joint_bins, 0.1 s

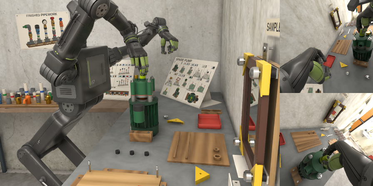R joints 142 1 -102 110 114 -98 145, 330 7 294, 6 1 -100, 66 -75 3, 12, tips 15 32 124, 23 58 125, 6 60 125, -10 43 56, -22 42 51. L joints 117 86 -82 114 119 -75 4, 370 297 338, 0 -26 -97, -82 55 -15, 8, tips 18 -30 106, 18 -64 108, 6 -44 74, -10 -40 66, -22 -39 60. Torso joints 325. Base. Camera 724 -1033 487, -36 90 -25, 93 36 -5

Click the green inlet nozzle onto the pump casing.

128 128 128 128 128 128 128 47 128 126 128 128 130 128 128 130 128 128 128 128 128 128 128 128 128 128 128 128 128 128 23 128 128 128 128 128 128 128 128 128 128 128 128 128 128 128 128 128 128 128
